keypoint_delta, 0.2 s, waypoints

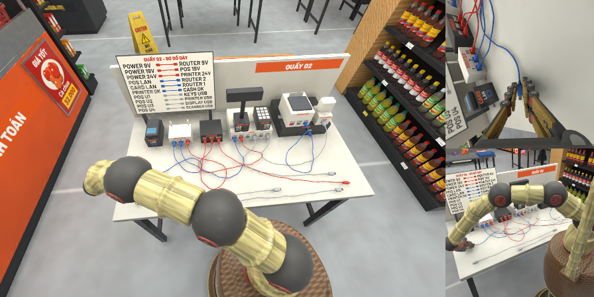R -408 907 492, 31 73 61, -33 69 -65, 12. Base. Camera 1733, 1 82 58, 100 -1 0

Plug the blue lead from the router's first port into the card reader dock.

R503491505498508499486522475 B500500500
